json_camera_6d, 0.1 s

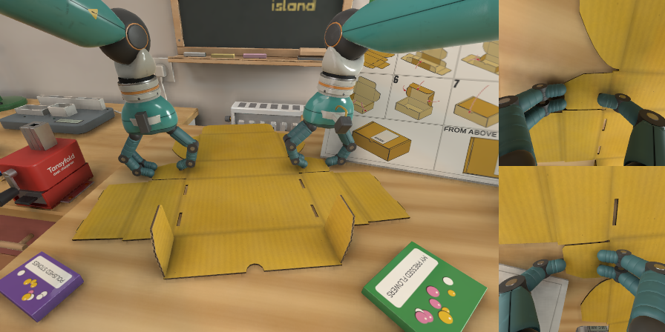R 134 -3 500, -8 85 52, -99 -3 -11, 41, tips 0 -30 131, 12 28 131, -12 28 131. L -161 10 478, 9 84 54, 99 -12 3, 41, tips 0 29 129, 12 -28 131, -12 -29 131. Base. Head 0 32. Camera 266, 0 -85 -53
{"right": {"position": [0.134, -0.003, 0.500], "rotation": [0.082, 0.529, -0.845, -0.993, -0.029, -0.114], "gripper": 0.041, "thumb": [0.000, -0.030, 0.131], "index": [0.012, 0.028, 0.131], "middle": [-0.012, 0.028, 0.131]}, "left": {"position": [-0.161, 0.010, 0.478], "rotation": [-0.090, -0.532, 0.842, 0.992, -0.123, 0.029], "gripper": 0.041, "thumb": [0.000, 0.029, 0.129], "index": [0.012, -0.028, 0.131], "middle": [-0.012, -0.029, 0.131]}, "base": [0.000, 0.000, 0.000], "head": [0.001, 0.559]}

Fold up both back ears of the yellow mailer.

{"right": {"position": [0.126, -0.011, 0.493], "rotation": [0.086, 0.529, -0.844, -0.992, -0.037, -0.124], "gripper": 0.027, "thumb": [0.000, -0.022, 0.128], "index": [0.012, 0.028, 0.131], "middle": [-0.012, 0.028, 0.131]}, "left": {"position": [-0.153, 0.001, 0.473], "rotation": [-0.088, -0.533, 0.841, 0.991, -0.131, 0.020], "gripper": 0.026, "thumb": [0.000, 0.029, 0.129], "index": [0.012, -0.021, 0.129], "middle": [-0.012, -0.022, 0.130]}, "base": [0.000, 0.000, 0.000], "head": [0.001, 0.558]}
